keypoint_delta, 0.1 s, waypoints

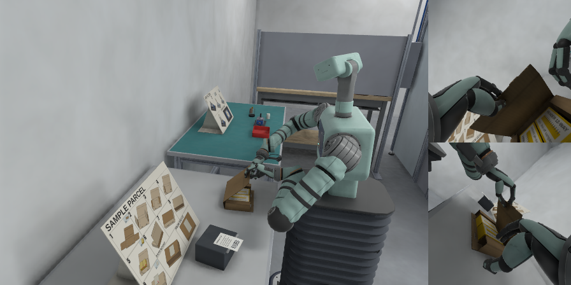R 210 728 1318, -28 89 -37, -54 -46 -70, 47, tips 13 9 104, 18 68 105, 4 69 105. L 170 661 1192, -73 67 14, 65 75 -13, 0, tips 14 -43 101, 19 -51 105, 2 -51 104. Base. Camera 787, 1 38 92, 100 -2 0

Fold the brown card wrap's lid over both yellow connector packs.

R470490525507502502510499489t500499500i500503500m501501500 L506513494499496511500496511t503477485i498519491m501509496 B500500499
